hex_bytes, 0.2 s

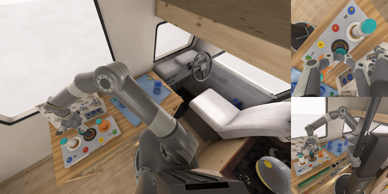R -466 710 185, -3 98 -20, -97 2 26, 0, tips 0 -16 173, 30 109 169, 0 0 172, -30 110 169. Base. Camera 898, 0 84 55, 100 0 0

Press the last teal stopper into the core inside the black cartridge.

8197FA78F800800800E3180060B8F98008F7747800AD39A18008BC783800800800
